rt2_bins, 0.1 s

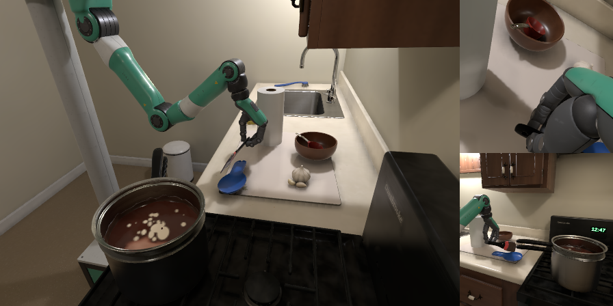R 661 -61 1001, -32 6 -95, 93 -19 -32, 3, tips 22 45 152, 30 68 154, 7 69 154. Camera 832 -959 1445, -23 85 -48, 97 24 -5

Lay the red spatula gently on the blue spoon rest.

0 129 129 122 128 132 129 255 128 128 128 128 128 128 128 128 128
